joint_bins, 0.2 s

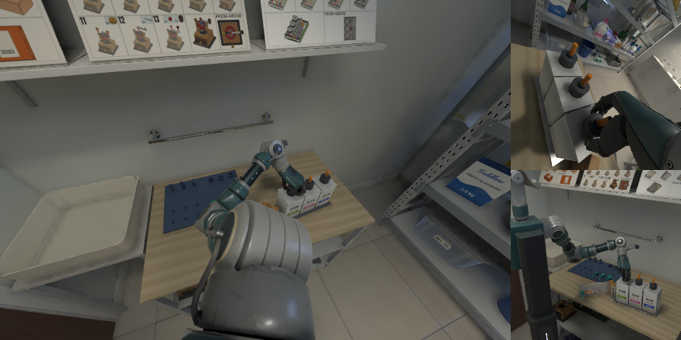R joints 31 25 107 98 -75 -98 69, -53 -571 180, 0 2 -100, -94 35 0, 42, tips 14 17 124, 25 74 126, 6 75 126, -10 42 56, -22 41 51. Torso joints 813. Base. Head -84 45. Camera 59 -87 777, 7 -70 -71, -99 -10 0

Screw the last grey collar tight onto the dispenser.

119 106 125 157 164 152 65 134 128 127 128 128 132 128 128 131 128 128 127 130 128 127 130 128 128 128 128 128 128
